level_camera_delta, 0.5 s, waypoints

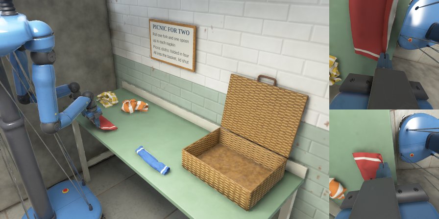R -474 884 1470, 11 99 9, -75 14 -65, 2. L -608 883 1623, 10 99 10, -74 14 -66, 2. Base. Camera 1772, -1 47 88, 100 3 0

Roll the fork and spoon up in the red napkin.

R494534496492500508502 L494534496492500508502 B500500500
